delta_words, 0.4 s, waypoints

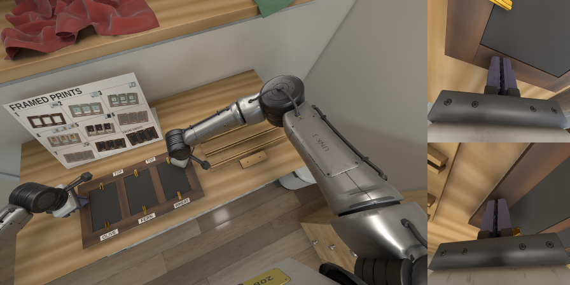R -114 656 212, 0 100 0, -32 0 -95, 3. L -501 660 48, 0 100 0, 63 0 -78, 3. Base. Head -20 66. Camera 1521, 0 91 41, 100 0 0

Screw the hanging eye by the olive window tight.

R away 1 cw 52 close 3 L left 2 near 1 cw 52 close 3 B500500500
